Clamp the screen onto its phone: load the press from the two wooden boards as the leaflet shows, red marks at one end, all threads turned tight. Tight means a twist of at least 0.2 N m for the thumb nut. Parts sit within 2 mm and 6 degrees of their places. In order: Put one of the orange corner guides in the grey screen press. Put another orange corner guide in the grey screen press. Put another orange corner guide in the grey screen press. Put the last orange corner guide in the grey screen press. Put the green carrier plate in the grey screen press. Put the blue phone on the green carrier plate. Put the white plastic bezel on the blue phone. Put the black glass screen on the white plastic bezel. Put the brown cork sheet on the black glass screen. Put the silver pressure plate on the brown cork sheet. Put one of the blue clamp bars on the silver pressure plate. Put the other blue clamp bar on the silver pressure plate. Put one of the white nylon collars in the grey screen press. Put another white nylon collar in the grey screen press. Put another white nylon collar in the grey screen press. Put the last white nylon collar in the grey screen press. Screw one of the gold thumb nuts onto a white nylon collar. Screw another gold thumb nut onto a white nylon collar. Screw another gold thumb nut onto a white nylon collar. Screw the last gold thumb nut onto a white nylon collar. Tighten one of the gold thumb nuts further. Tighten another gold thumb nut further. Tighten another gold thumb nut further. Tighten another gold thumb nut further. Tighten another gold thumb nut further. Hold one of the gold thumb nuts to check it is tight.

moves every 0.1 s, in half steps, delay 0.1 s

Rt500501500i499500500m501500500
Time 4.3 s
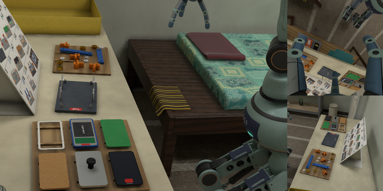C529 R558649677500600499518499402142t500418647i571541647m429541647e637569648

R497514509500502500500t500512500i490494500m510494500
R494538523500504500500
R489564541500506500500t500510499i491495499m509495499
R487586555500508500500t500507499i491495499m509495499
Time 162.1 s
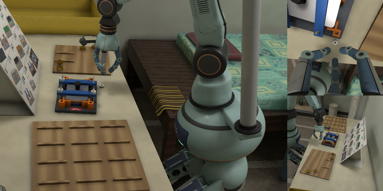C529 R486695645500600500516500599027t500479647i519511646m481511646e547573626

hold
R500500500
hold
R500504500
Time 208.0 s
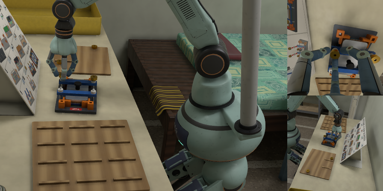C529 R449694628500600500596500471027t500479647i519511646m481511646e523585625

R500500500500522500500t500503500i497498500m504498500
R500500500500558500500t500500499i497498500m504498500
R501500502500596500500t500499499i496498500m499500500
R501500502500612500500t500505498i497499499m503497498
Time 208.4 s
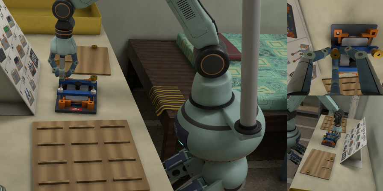C529 R449694628500600500586500449022t500481647i517509646m484510647e523585625

R500500500498616501500t500510497i493497497m507495496
R499500498498614501500t500511496i489495494m512492494
R500500500500616500500
R499500498500618500500
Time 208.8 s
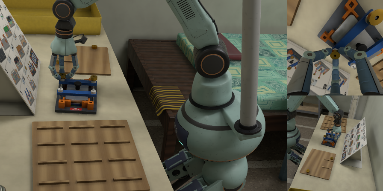C529 R450694629500600500517500402020t500483646i516508646m485511646e523585625

R499500498500616500500
R500500500500616500500
R500500500498616501500
R498500501498616501500
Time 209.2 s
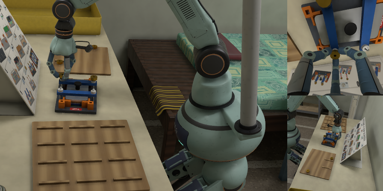C529 R450694628500600500434501425020t500483646i516508646m485511646e523585625

R498500501500616500500
R500500500500614500500
R500500500498616501500
R501500502498614501500
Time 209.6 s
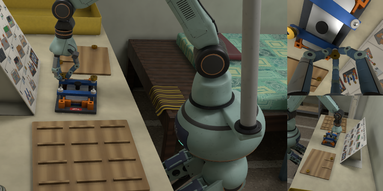C529 R449694628500600500400500503020t500483646i516508646m485511646e523585625

R501500502500616500500i489497495
R500500500500616500500
R501500502500616500500
R501500502500616500500
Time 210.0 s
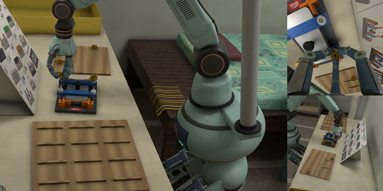C529 R449694628500600500438500579020t500483646i516508646m485511646e523585625

R501500502500616500500
R501500502501618502500
R501500502501618502500
R503500501498616501500
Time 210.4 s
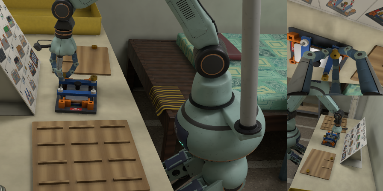C529 R449694629500600500522500597020t500483646i516508646m485511646e523585625

R503500501498616501500m509491495
R502500499500618500500
R502500499500610500500
R502500499500568500500
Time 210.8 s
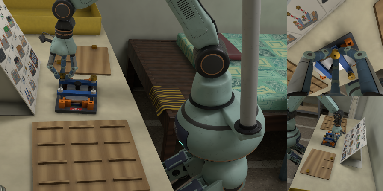C529 R449694629500600500589500545020t500483646i516508646m485510646e523585625

R502500499500524500500
hold
hold
R502500499500492500500t500507497i491498496m507494496
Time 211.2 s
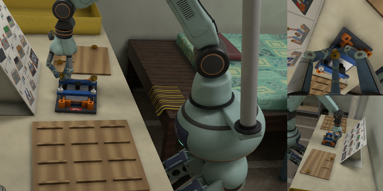C529 R449694629500600500599500516020t500483646i516508646m485510646e523585625

R502500499500478500500t500502499i497499499m502498499
R502500499502438499500t500499500i501500500m499501500
R502500499502400499500t500497500i503501500m498502500
R502500499500384500500t500495500i505502500m496503500
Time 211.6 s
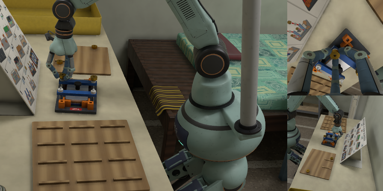C529 R449694629500600500593500537022t500481647i517509646m484510647e523585625

R500500500500382500500t500495500i505503500m496502500
R500500500502384499500i502502500
R500500500502382499500m498500500
R500500500499384498500
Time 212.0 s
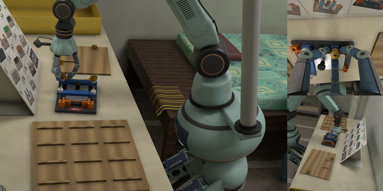C529 R449694629500600500530500595032t500476647i521512646m480513647e523585625

R500500500499384498500
R500500500500384500500
R500500500500384500500
R500500500500382500500
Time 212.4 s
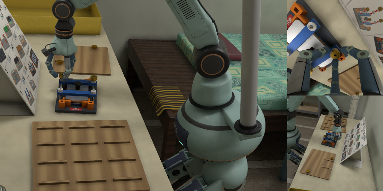C529 R449694629500600500446500584033t500475647i521512646m479513647e523585625

R500500500502384499500
R500500500502382499500
R500500500500382500500
R500500500500382500500
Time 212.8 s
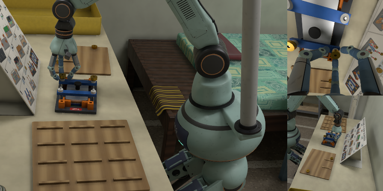C529 R450694629500600500401500511033t500475647i521512646m479513647e523585625

R500500500500384500500
R500500500502384499500
R500500500502382499500
R500500500500382500500
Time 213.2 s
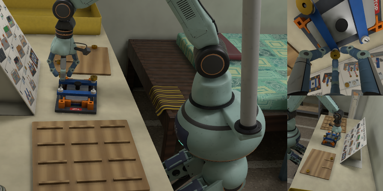C529 R450694629500600500429500430033t500475647i521512646m479513647e523585625

R500500500500384500500
R500500500502382499500
R500500500502382499500
R500500500500382500500
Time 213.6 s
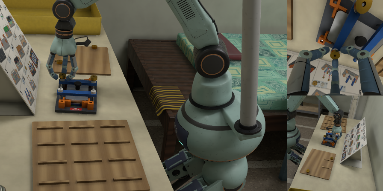C529 R450694629500600500509500400033t500475647i521512646m479513647e523585625

R500500500500384500500
R500500500500382500500
R500500500500394500500
R500500500500432500500
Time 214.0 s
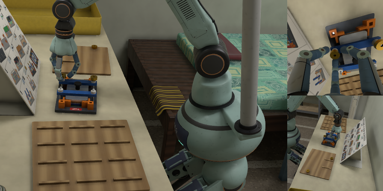C529 R449694629500600500583500444033t500475647i521512646m479513647e523585625

R500500500500476500500
R500500500500496500500
hold
hold
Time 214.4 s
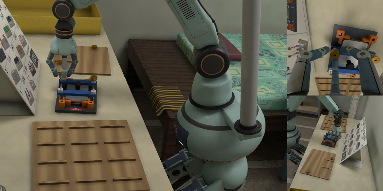C529 R449694629500600500596500472033t500475647i521512646m479513647e523585625

R500500500500502500500t500505500i496498500m504497500
R500500500500506500500
R500500500500512500500t500505500m504497500
R500500500500522500500t500505500i496498500m505497500
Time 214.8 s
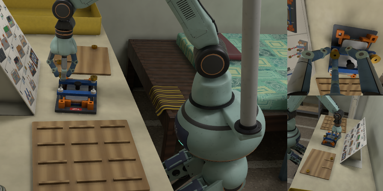C529 R449694629500600500595500469025t500479647i518510646m482510647e523585625

R500500500500558500500t500503500m505497500
R500500500500596500500t500500499i499499500m501500499
R500500500500614500500t500504498i496498498m504496497
R500500500500618500500t500508496i492496496m508493495
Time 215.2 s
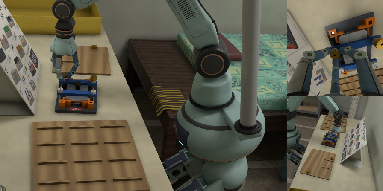C529 R449694629500600500566500425022t500480647i517509647m484511647e523585625

R500500500500616500500t500511496i490495495m511490494
R500500500500616500500t500510496
R500500500500616500500m510490494
R500500500500616500500
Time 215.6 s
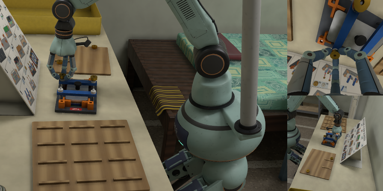C529 R449694628500600500484500401019t500482646i515509646m485510646e523585625

R500500500498616501500m509490494
R501498502498616501500
R501498502500616500500
R500500500500614500500
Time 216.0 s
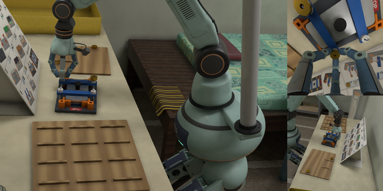C529 R449694628500600500413500450019t500482646i515509646m485510646e523585625

R500500500500616500500
R501500502498618501500
R501500502498616501500m509489494
R500498500500616500500
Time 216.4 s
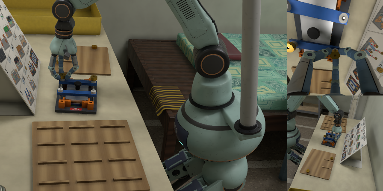C529 R449694629500600500406500535019t500482646i515509646m485510646e523585625

R502500499500616500500
R502500499500616500500
R502498499500618500500
R502500499500616500500
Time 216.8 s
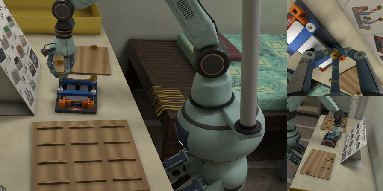C529 R449694629501600500468500595019t500482647i515509646m485510646e522585625

R502500499499616503500
R502498499499614503500
R500498500500616500500
R500500500500616500500
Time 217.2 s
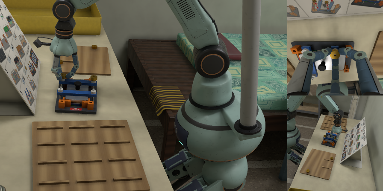C529 R449694629500600500553500585019t500482647i515509646m485510646e523585625

R502500499500616500500m508488494
R500498500500606500500
R500500500500568500500
R499500498500526500500
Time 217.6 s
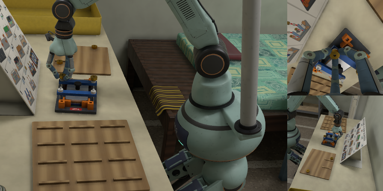C529 R449694629500600500598500520019t500482647i515509646m484509646e523585625

Rt500508497i495495497m507491495
Rt500506497i496496498m506492496
R500498500500498500500t500505498i497497498m505494497
R500500500500490500500t500502499i499499499m502498499
R499500498500478500500t500499500i501501500m499500500
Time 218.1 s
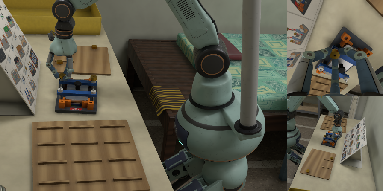C529 R450694629501600500599499515020t500481647i515509646m484509646e523585625

R499500498500440500500t500497500i502501500m497501500
R500500500500402500500t500495500i504502500m496502500
R500500500500388500500t500495500i505501500m496503500
R500500500500384500500t500497500
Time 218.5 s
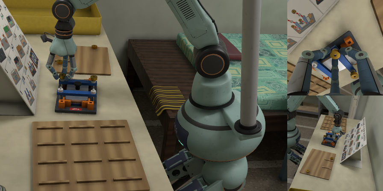C529 R449694629500600500583500556026t500478647i517511646m482510647e523585625

R500500500500384500500
R500500500500384500500
R500500500500382500500
R500500500500382500500
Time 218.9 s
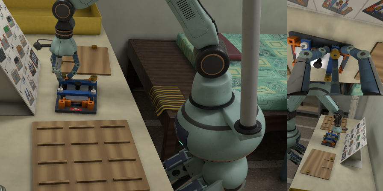C529 R449694628500600500509500600033t500475647i521512646m479512647e523585625

R500500500502382499500
R500500500502382499500
R500500500500384500500
R500500500500384500500
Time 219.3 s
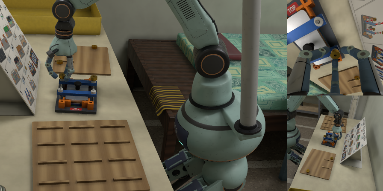C529 R449694628500600500428500569033t500475647i521512646m479512647e523585625

R500500500502386499500
R500500500502382499500
R500500500500382500500
R500500500500382500500
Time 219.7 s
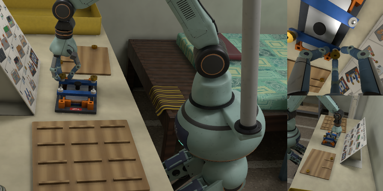C529 R449694628500600500401500489033t500475647i521512646m479512647e523585625

R500500500502384499500
R500500500502384499500
R500500500502382499500
R500500500500384500500
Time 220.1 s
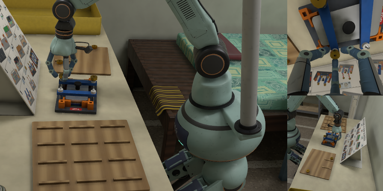C529 R449694628500600500446500416033t500475647i521512646m479512647e523585625

R500500500500382500500
R500500500502382499500
R500500500502384499500
R500500500500382500500
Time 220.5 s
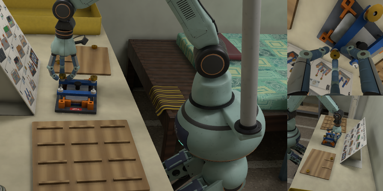C529 R449694629500600500531500405033t500475647i521512646m479512647e523585625

R500500500500382500500
R500500500502392499500
R500500500500432500500
R500500500500476500500
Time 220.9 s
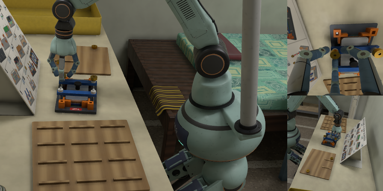C529 R449694629500600500593500462033t500475647i521512646m479512647e523585625

hold
R500500500500500500500
hold
hold
R500500500500502500500t500506500i496498500m504497500
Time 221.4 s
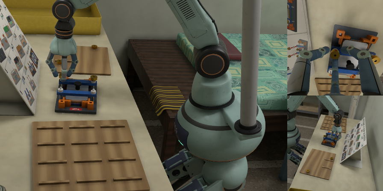C529 R449694629500600500596500473033t500475647i521512646m479512647e523585625

R500500500500506500500
R500500500500510500500t500506500i496498500m505497500
R500500500500522500500i496498500m505498500
R500500500500560500500t500500499i496498500m505498500
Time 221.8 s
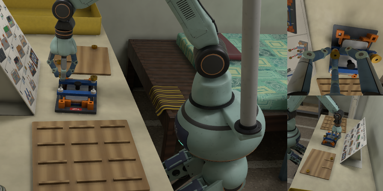C529 R449694629500600500594500466023t500481647i518510646m483510647e523585625

R500500500500596500500t500502499i500499500m501499499
R500500500500612500500t500506498i496498498m504496497
R500500500500616500500t500509497i492496496m508492495
R500500500498616501500t500510496i489495495m511490494
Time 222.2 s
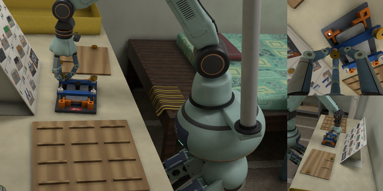C529 R449694629500600500548500412021t500482647i516509646m485511647e523585625

R500500500498614501500m510490494
R500500500500616500500i491495495
R500500500500616500500
R500500500500618500500m509490494
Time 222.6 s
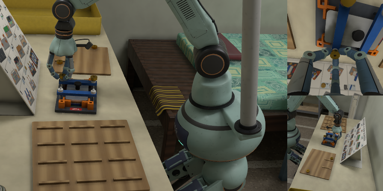C529 R449694628500600500464500407019t500482647i515509646m485510647e523585625

R501500502500618500500
R501500502498618501500
R501500502498618501500
R500500500500618500500
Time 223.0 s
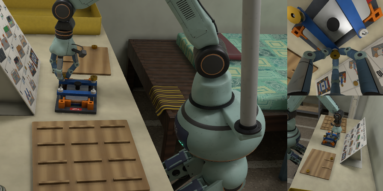C529 R449694629500600500405500470019t500482647i515509646m485510647e523585625

R500500500500616500500m509489494
R501500502498616501500
R501500502498616501500
R502500499500618500500
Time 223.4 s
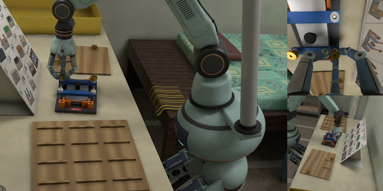C529 R449694629500600500416500555019t500482647i515509646m485510646e522585625

R502500499500616500500
R502500499498616501500
R500498500498616501500
R500500500500614500500m508488494
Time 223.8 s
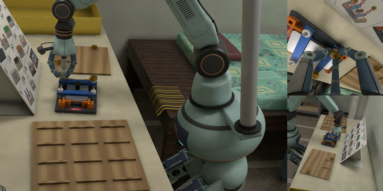C529 R449694629500600500490501599019t500482647i515509646m485510646e522585625

R502500499500614500500
R502498499500616500500
R500500500500616500500
R500500500500618500500
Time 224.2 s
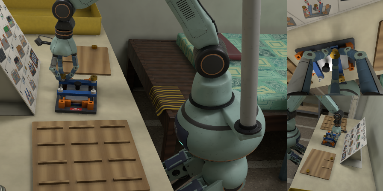C529 R449694629500600500569500572019t500482647i515509646m485509646e523585625

R500498500500610500500
R500500500500568500500
R499500498501524502500
Rt500507497i495498498m506491496
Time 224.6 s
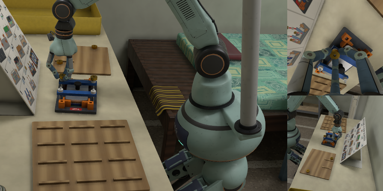C529 R449695629500600500599500516019t500482647i515509646m485509646e523585625

Ri495497498
Rt500506498i496498498m505493497
R500498500t500502499i498499499m502497499
Rt500499500i501500500m499500500
Rt500497500i502501500m497501500
Rt500495500i504502500m496502500
Rt500495500i505503500m495502500
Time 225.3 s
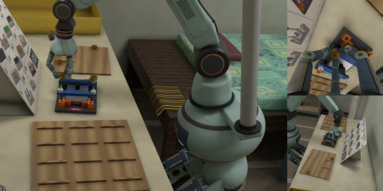C529 R449694629500600500599500516023t500480647i517510646m483511647e523585625

Ri503501501
hold
hold
hold
R500494500
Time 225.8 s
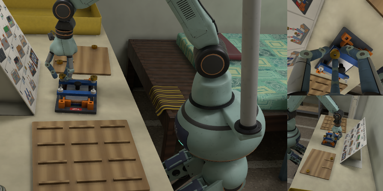C529 R449694629500600500599500516033t500475647i521512647m479513647e523585625

R501474504499496498500
R503454512500490500500
R505458533500474500500
R512472557502454499500
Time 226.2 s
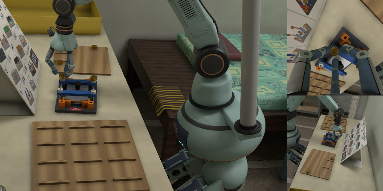C529 R450689630500600500598500520033t500475647i521512647m478513647e525583625

R516488584502432499500
R519498603502416499500
R521504614502406499500
R520508612502406499500
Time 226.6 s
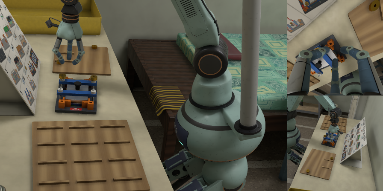C529 R453685647500600500577500563033t500475647i521512647m478513647e528582630

R520510612502406499500
R521510614502404499500
R521512614502404499500
R521514614502406499500
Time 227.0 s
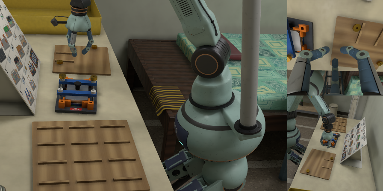C529 R458687672500600500517500599033t500475647i521512647m478513647e526583638

R520514612502406499500
R521514614502406499500
R521514614502406499500
R523514615502404499500
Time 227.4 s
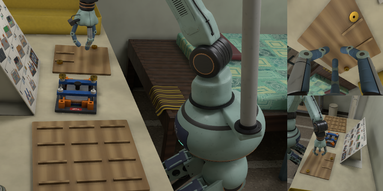C529 R462690696500600499449501586033t500475647i521512647m478513647e524588650

R521514614502404499500
R519514610501406502500
R517520590501424502500
R513524566502444499500
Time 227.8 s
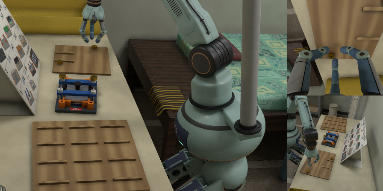C529 R467693721500600499405500531033t500475647i521512647m478513647e521595664

R505516533502470499500
hold
R500500500
hold
